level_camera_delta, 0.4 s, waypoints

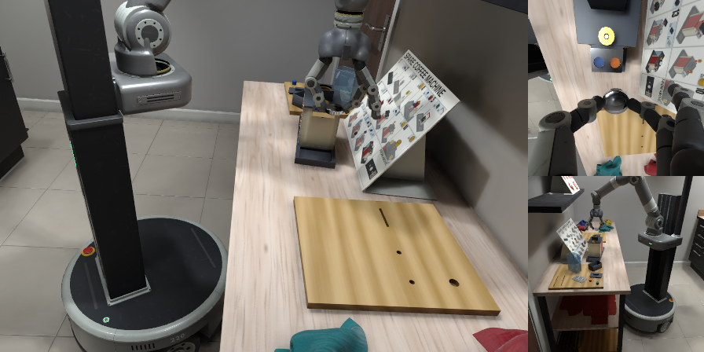R 199 329 830, 4 100 -1, 99 -4 -12, 39, tips 0 -32 175, 30 95 176, 0 29 177, -30 95 176. Base. Camera 1329, 4 55 83, 100 -8 0

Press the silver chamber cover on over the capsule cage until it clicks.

R501474613501499501485t500533486i500500500m500453477r500501500 B500500500
